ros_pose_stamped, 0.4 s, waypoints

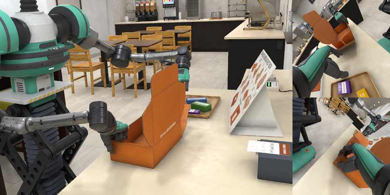R 413 -124 43, -6 19 -98, -23 95 20, 10, tips 17 38 123, 26 71 125, 9 54 126, -10 44 56, -22 41 51. L 477 314 94, 3 -17 -99, -15 97 -17, 65, tips 15 -11 126, 23 -92 128, 6 -90 125, -10 -40 64, -22 -40 57. Base. Camera 943 -921 495, -43 86 -28, 90 43 -5
right_pose: {position: {x: 0.4125, y: -0.1245, z: 0.0431}, orientation: {x: 0.118, y: -0.988, z: -0.098, w: 0.020}}
right_gripper: {position: 0.0098}
right_thumb: {thumb_x: 0.0167, thumb_y: 0.0380, thumb_z: 0.1226}
right_index: {index_x: 0.0256, index_y: 0.0712, index_z: 0.1249}
right_middle: {middle_x: 0.0085, middle_y: 0.0544, middle_z: 0.1258}
right_ring: {ring_x: -0.0101, ring_y: 0.0438, ring_z: 0.0555}
right_little: {little_x: -0.0222, little_y: 0.0414, little_z: 0.0505}
left_pose: {position: {x: 0.4768, y: 0.3137, z: 0.0936}, orientation: {x: -0.076, y: 0.993, z: -0.085, w: 0.010}}
left_gripper: {position: 0.0650}
left_thumb: {thumb_x: 0.0151, thumb_y: -0.0107, thumb_z: 0.1257}
left_index: {index_x: 0.0229, index_y: -0.0919, index_z: 0.1280}
left_middle: {middle_x: 0.0060, middle_y: -0.0896, middle_z: 0.1251}
left_ring: {ring_x: -0.0099, ring_y: -0.0399, ring_z: 0.0640}
left_little: {little_x: -0.0216, little_y: -0.0396, little_z: 0.0571}
base: {forward: 0.0000, left: 0.0000, turn_left: 0.000}

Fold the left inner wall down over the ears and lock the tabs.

right_pose: {position: {x: 0.4111, y: -0.1271, z: 0.0310}, orientation: {x: 0.115, y: -0.988, z: -0.096, w: 0.031}}
right_gripper: {position: 0.0000}
right_thumb: {thumb_x: 0.0180, thumb_y: 0.0601, thumb_z: 0.1134}
right_index: {index_x: 0.0226, index_y: 0.0614, index_z: 0.1227}
right_middle: {middle_x: 0.0048, middle_y: 0.0388, middle_z: 0.1177}
right_ring: {ring_x: -0.0101, ring_y: 0.0429, ring_z: 0.0561}
right_little: {little_x: -0.0216, little_y: 0.0407, little_z: 0.0513}
left_pose: {position: {x: 0.4833, y: 0.2673, z: 0.0812}, orientation: {x: -0.074, y: 0.994, z: -0.085, w: 0.009}}
left_gripper: {position: 0.0818}
left_thumb: {thumb_x: 0.0151, thumb_y: 0.0030, thumb_z: 0.1245}
left_index: {index_x: 0.0234, index_y: -0.0944, index_z: 0.1263}
left_middle: {middle_x: 0.0060, middle_y: -0.0972, middle_z: 0.1251}
left_ring: {ring_x: -0.0099, ring_y: -0.0399, ring_z: 0.0660}
left_little: {little_x: -0.0215, little_y: -0.0391, little_z: 0.0587}
